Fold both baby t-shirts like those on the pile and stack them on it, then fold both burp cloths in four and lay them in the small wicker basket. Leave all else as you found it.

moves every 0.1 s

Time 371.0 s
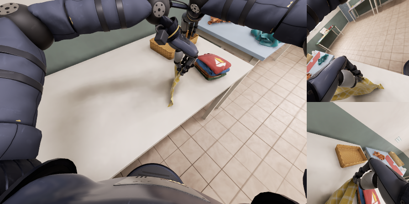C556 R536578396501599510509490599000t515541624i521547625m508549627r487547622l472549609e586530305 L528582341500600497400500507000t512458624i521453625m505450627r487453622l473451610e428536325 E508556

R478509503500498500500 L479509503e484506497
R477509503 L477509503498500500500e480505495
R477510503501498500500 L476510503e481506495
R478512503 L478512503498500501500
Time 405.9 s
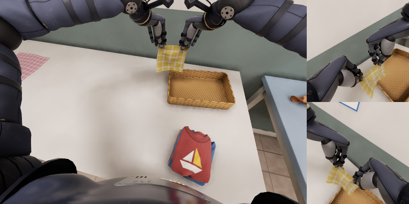C556 R532572370473596504490493599000t515539625i522549625m507551626r488547622l472549609e610541294 L511572373527596497463507407000t515460625i522448626m504449626r487453622l472451609e414532320 E508556

hold
B500500500
hold
hold
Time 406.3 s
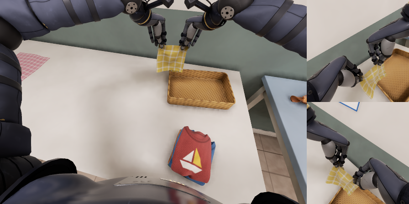C556 R532572370473596504490493599000t515539625i522549625m507551626r488547622l472549609e610541294 L511572373527596497463507407000t515460625i522448626m504449626r487453622l472451609e414532320 E508556

hold
R503500495 L503500495
R506500489 L505500490
R508500486 L508500486
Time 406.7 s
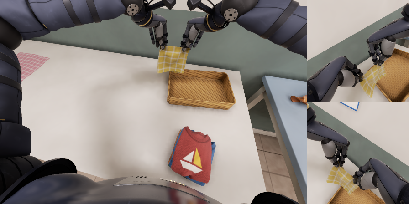C556 R534572367473596504490493599000t515539625i522549625m507551626r488547622l472549609e612541292 L512572370527596497463507407000t515460625i522448626m504449626r487453622l472451609e415532320 E508556

R508500485499500500500 L509500484
R509501484 L509501483499501501500
R510501482499500500500 L509502482
R512502480 L511502481499500500500
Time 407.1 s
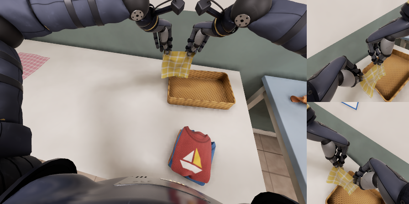C556 R538572359473596503490494599000t515539625i522549625m507551626r488547622l472549609e617541287 L517573362526596495462506408000t515460625i522448626m504449626r487453622l472451609e416531320 E508556

R512503479498500500500 L512502480498500500500
R513504479 L513503479498501501500
R514504479498500499500 L514505479498501501500e510493502
R514505478497500499500 L514506478498500501500e512492502
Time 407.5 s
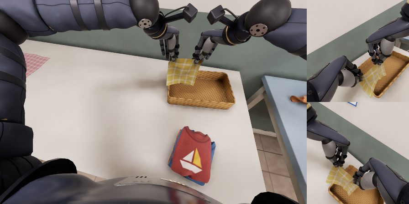C556 R544574350474597501491497599000t515539625i522549625m507551626r488547622l472549609e624542280 L523574353525596493461503408000t515460625i522448626m504449626r487453622l472451609e420530321 E508556

R514506477497500500500 L515506477498500501500e514498504
R515508478497500500500 L515507478497500501500e516501505
R516508479496500500500 L516508479497501501500e516499504
R516509480496500499500 L516509479497501502500
